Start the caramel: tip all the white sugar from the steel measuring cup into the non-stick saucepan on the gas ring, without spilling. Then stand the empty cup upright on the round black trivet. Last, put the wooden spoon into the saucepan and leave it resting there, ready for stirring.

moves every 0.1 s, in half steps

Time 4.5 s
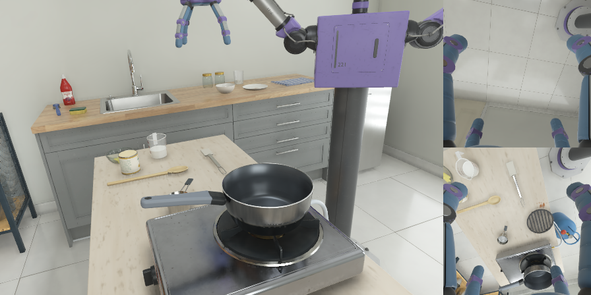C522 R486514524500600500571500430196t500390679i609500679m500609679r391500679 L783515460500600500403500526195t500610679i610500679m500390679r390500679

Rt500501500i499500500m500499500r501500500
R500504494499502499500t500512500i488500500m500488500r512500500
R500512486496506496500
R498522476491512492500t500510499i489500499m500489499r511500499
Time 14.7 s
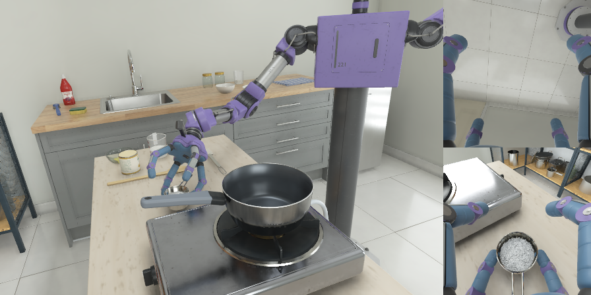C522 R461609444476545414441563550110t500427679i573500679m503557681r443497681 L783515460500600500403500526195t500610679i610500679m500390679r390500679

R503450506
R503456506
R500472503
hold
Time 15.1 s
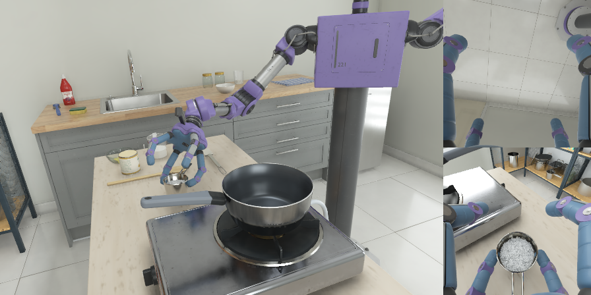C522 R461601445476545414441563550110t500427679i573500679m503557681r443497681 L783515460500600500403500526195t500610679i610500679m500390679r390500679

hold
hold
hold
R503470500
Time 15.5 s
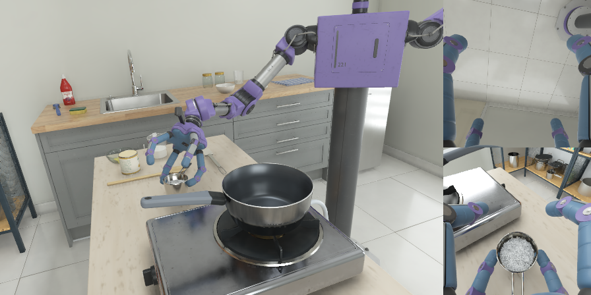C522 R461601445476545414441563550110t500427679i573500679m503557681r443497681 L783515460500600500403500526195t500610679i610500679m500390679r390500679

R504438498
R508412494499500501500
R514404488496500502500
R524402481494500500500
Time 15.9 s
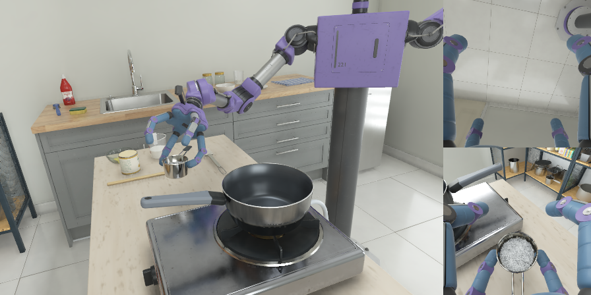C522 R464582443476543413440564549110t500427679i573500679m503557681r443497681 L783515460500600500403500526195t500610679i610500679m500390679r390500679

R533406474493500502500
R547414465492500503500
R554422458490500504500
R563434452487500505500
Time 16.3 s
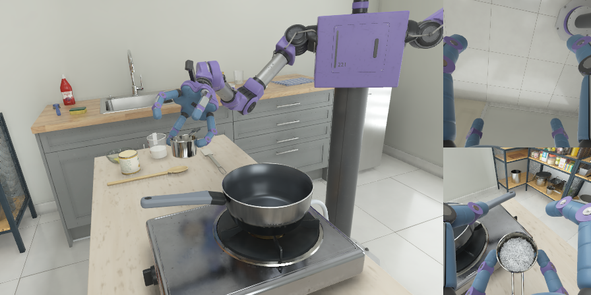C522 R474564435475537411439566544110t500427679i573500679m503557681r443497681 L783514460500600500403500526195t500610679i610500679m500390679r390500679

R570446448486500506500
R577460443487498510500
R581468439489496514500
R582482437492496523500
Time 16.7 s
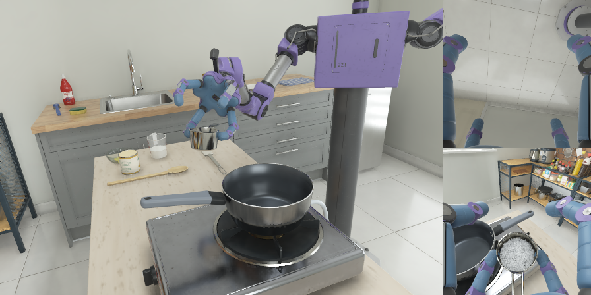C522 R490556423474527407433563538110t500427679i573500679m503557681r443497681 L783515460500600500403500526195t500610679i610500679m500390679r390500679

R582490437495494528500
R579502440499494533500
R574508443501492534500
R567512450502492535500
